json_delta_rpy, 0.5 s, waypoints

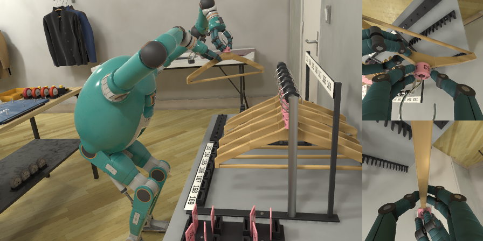R 500 38 307, 62 54 -57, -64 77 3, 6, tips 0 -11 145, 12 12 146, -12 12 146. L 537 76 354, 39 -37 -84, 59 80 -7, 29, tips 0 24 145, 12 -22 147, -12 -23 146. Base. Camera 752 -1447 547, -28 90 -33, 96 26 -10

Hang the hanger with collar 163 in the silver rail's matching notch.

{"right": {"position": {"x": -3.9, "y": -6.2, "z": -1.0}, "rotation": {"roll": 0.0, "pitch": -0.5, "yaw": -4.0}, "grip": 0.00, "thumb": {"thumb_x": 0.0, "thumb_y": 24.1, "thumb_z": -13.1}, "index": {"index_x": 0.0, "index_y": -20.9, "index_z": -10.0}, "middle": {"middle_x": 0.0, "middle_y": -22.9, "middle_z": -11.9}}, "left": {"position": {"x": -21.2, "y": 18.2, "z": 7.4}, "grip": 0.33, "thumb": {"thumb_x": 0.0, "thumb_y": 6.0, "thumb_z": 0.0}, "index": {"index_x": 0.0, "index_y": -6.0, "index_z": 0.0}, "middle": {"middle_x": 0.0, "middle_y": -6.0, "middle_z": 0.0}}, "base": {"forward": -0.1, "left": -0.2, "turn_left": 0.0}}
